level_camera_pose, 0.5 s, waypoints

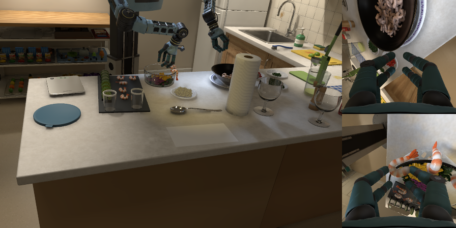R 7 566 1679, -37 92 12, 49 31 -82, 38, tips 19 -27 131, 19 27 131, -19 22 130, -19 -23 130. L 376 497 1846, 49 81 -32, -66 58 47, 15, tips 19 16 131, 19 -15 131, -19 -16 131, -19 15 131. Base. Camera 1570, 4 47 88, 100 -9 0
R502642670463592512549531418038t500500500i500500500m500500500r500500500 L594624712549581468434558547015t500500500i500500500m500500500r500500500 B500500500

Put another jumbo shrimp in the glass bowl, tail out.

R502642670463592512549531418043t500496500i500503500m500503500r500496500
